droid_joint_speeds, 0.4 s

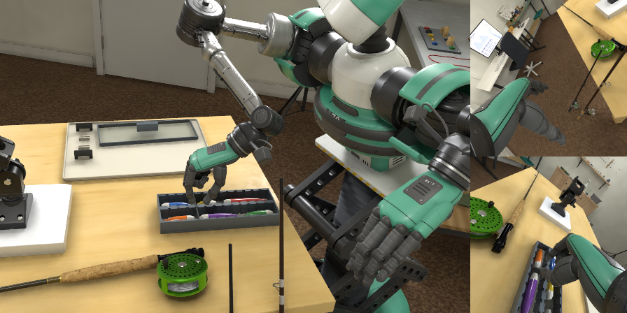R joints 119 19 -111 120 -124 94 -52, 479 -14 811, 14 -2 -99, 91 -39 13, 6, tips 15 32 124, 15 62 126, 7 44 74, -10 40 66, -21 39 59. L joints 100 117 -62 134 96 -71 20, 387 400 967, -1 1 -100, -100 0 1, 96, tips 15 12 123, 21 -106 124, 4 -106 125, -13 -107 122, -28 -104 102. Torso joints 141. Base. Camera 867 733 1428, -45 -73 -52, -87 48 9

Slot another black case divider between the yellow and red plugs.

[0.02, 0.17, 0.03, -0.09, 0.16, 0.13, 0.08, 0.90, 0.000, -0.007, 0.000, 0.000, 0.005, -0.002, 0.000, 0.000, 0.000, 0.000, 0.000, 0.000, 0.000, 0.000, 0.000, 0.00, 0.00, 0.00, 0.00, 0.00, 0.00, 0.00, 0.00, 0.000, 0.000, 0.000, 0.000, 0.000, 0.000, 0.000, 0.000, 0.000, 0.000, 0.000, 0.000, 0.000, 0.000, 0.000, 0.000, 0.000, 0.000, 0.000]
